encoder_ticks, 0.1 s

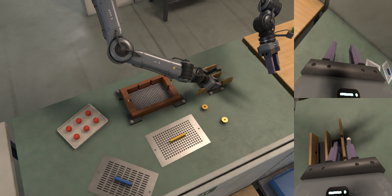R joints 52 10 -90 71 -33 -1 -137, 435 168 50, 0 73 -69, 100 -1 0, 26. L joints 20 67 -39 113 -24 -39 -67, 564 349 209, 77 -3 -64, 25 -90 35, 42. Torso joints 577. Base. Camera 994 -465 1087, -50 22 -84, 41 91 0
2634,2160,1026,2853,1678,2033,493,26,2276,2805,1605,3329,1776,1602,1283,42,577,0,0,2048

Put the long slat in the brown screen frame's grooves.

2630,2155,1023,2840,1685,2037,486,26,2276,2805,1605,3329,1777,1602,1283,42,577,0,0,2048
